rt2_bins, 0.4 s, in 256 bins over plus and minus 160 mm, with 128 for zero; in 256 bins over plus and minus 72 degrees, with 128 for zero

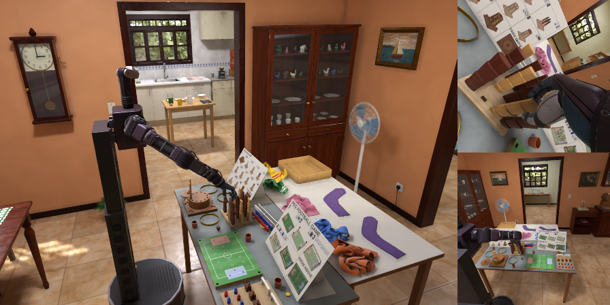R 558 -239 166, 3 -26 -97, 99 14 0, 27, tips 13 19 104, 20 59 105, 5 59 105, -9 34 56, -18 33 50. Base. Camera 46 -1751 1127, 30 88 -38, 95 -33 -2

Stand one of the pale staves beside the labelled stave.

0 128 128 127 128 128 128 168 128 128 128 128 128 128 128 128 128 128 128 128 128 128 128 128 128 128
